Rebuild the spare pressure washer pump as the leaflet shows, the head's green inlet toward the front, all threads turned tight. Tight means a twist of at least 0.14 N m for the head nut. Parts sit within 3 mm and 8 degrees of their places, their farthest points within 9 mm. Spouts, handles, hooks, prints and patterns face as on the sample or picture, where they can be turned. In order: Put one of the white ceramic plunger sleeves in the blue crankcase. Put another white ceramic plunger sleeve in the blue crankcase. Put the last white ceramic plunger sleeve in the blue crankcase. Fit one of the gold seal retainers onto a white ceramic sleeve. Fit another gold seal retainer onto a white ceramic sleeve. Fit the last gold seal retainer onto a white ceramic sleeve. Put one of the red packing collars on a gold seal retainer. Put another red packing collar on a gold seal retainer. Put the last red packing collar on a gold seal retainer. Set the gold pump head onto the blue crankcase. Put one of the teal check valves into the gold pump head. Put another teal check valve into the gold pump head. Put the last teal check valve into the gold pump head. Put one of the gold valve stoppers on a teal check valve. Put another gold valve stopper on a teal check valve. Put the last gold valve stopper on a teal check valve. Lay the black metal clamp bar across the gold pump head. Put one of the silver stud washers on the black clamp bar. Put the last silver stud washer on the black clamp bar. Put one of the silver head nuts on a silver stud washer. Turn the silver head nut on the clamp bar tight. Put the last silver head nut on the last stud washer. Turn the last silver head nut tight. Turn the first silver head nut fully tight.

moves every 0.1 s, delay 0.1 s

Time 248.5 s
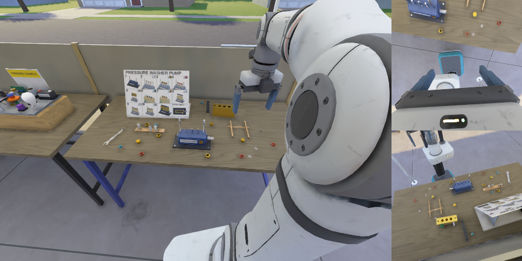C542 R547575363500600500598500518110e530514272

hold
R496498503500499500500
R490494507500498500460
R479497515501496500460
R467505524501493500460
R457515530501491501460
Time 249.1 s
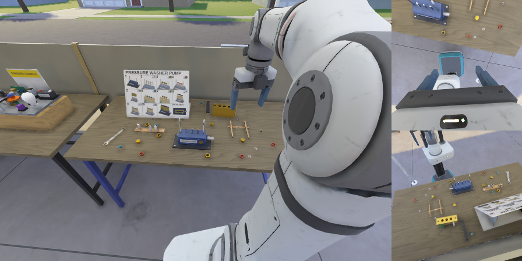C542 R540574368500600501597499523083e530514276

R453520533501491501460
R453523532502491501460
R454525532502491501467
R454527532502491501500
R454528532502491501500
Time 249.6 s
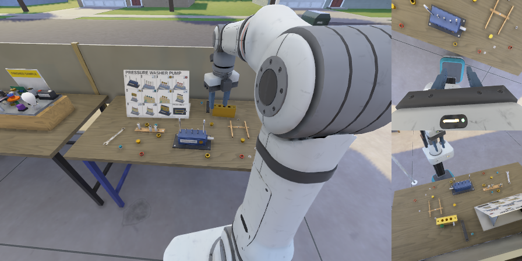C542 R517586384499600503593500538038e527516291

R455528532502491501500
R455528532502491501500
R456529532501491501500
R455530531501491501500
R456530531502491502500
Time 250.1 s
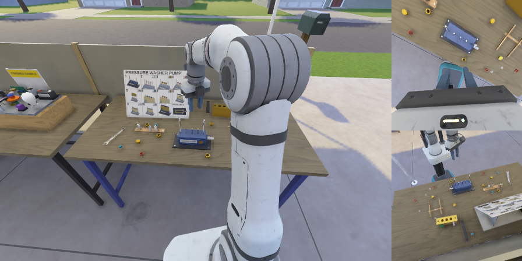C542 R494600400498600504586500552032e519522310

R456531531502491502500
R457531531502491501500
R457532531501491501500
R457532530501491501500
R458533530501491502500
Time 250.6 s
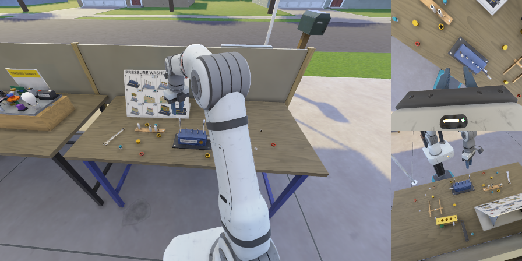C542 R473615415495600506577500564032e508535328

R457533530502491502500
R458534530502492501500
R458534529502492501500
R459535529501492501500
R460537529501492502500
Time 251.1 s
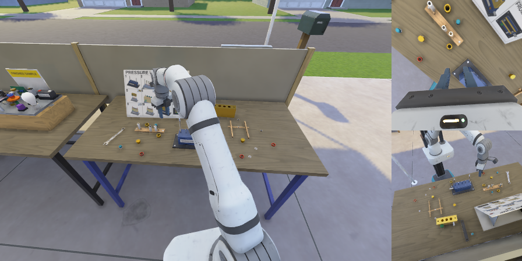C542 R452632430493600507566500575032e495555344

R461538528501492502500
R465538525501493502500
R470537521501494501500
R481533514501496501500
R490526507
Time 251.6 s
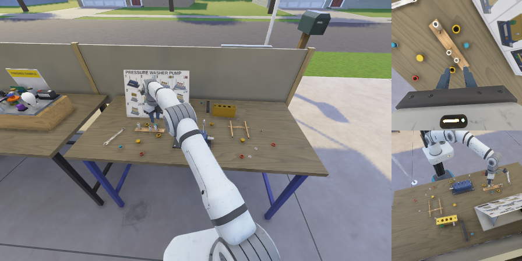C542 R436650441490599506557500582032e485584356

R497514502
R500506500
hold
hold
hold
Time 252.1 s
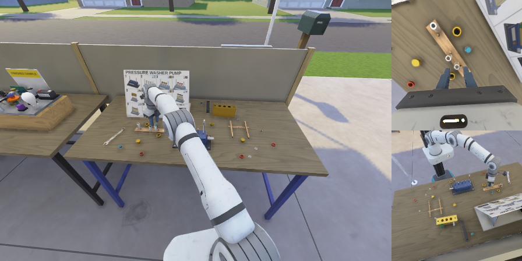C542 R435654442490599507557500582032e484586357

R500506500
R499512500
R499516500
R499515500
R500513500
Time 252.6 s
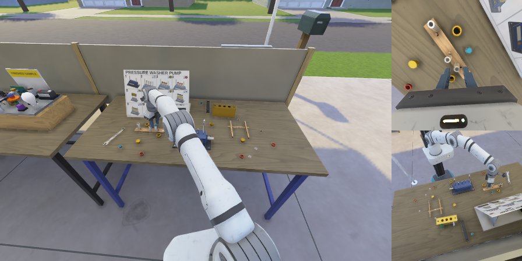C542 R435659442490599507557500582032e484588357

R500511500500500500468
R500507500
R500503500
hold
R500500500
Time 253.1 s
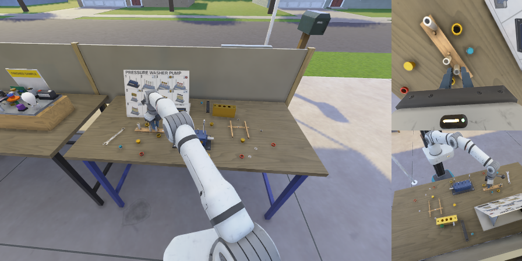C542 R435663442490599507557500582015e484590358

hold
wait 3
R500489500
R501477499
R507461498501498500500
R515454495500496500500
